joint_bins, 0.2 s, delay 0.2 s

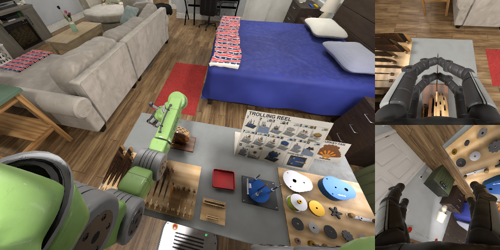R joints 80 -4 55 76 147 105 14, 180 -760 276, 11 -63 -77, 63 64 -44, 126, tips 18 -74 147, 18 74 147, -18 74 147, -18 -74 147. L joints -4 10 48 42 95 126 -48, 582 322 174, 1 65 -76, 100 -1 0, 0, tips 19 5 145, 18 -6 146, -18 -6 145, -18 5 145. Torso joints 834. Base. Head 12 52. Camera 107 14 817, 60 13 -79, 21 -98 0

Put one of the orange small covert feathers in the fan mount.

128 128 128 128 128 128 128 255 128 128 128 128 128 128 128 128 128 128 128 128 128 129 128 127 128 129 127 0 128 128 128 128 128 128 128 128 128 128 128 128 128 128 128 128 128 128
